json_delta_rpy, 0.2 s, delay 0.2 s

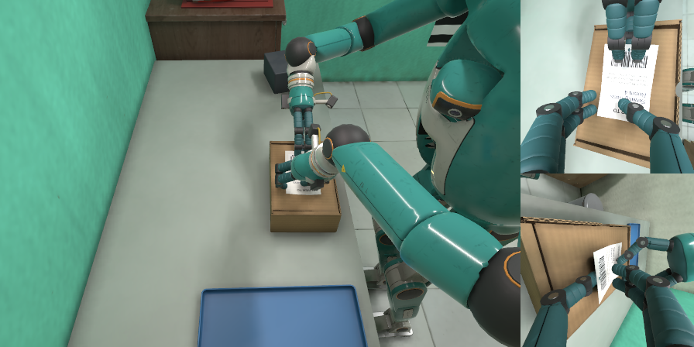R 408 1 899, 1 81 -58, 0 58 81, 16, tips 0 -19 146, 12 14 146, -12 14 147. L 429 81 892, 25 -43 -87, -97 -7 -24, 30, tips 0 24 146, 12 -23 146, -12 -22 146. Base. Camera 514 585 1500, -1 -65 -76, -100 2 0

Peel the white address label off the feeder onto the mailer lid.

{"right": {"position": {"x": 0.8, "y": -2.7, "z": 0.5}, "grip": 0.11, "thumb": {"thumb_x": 0.0, "thumb_y": 1.5, "thumb_z": -1.0}}, "left": {"grip": 0.32}}
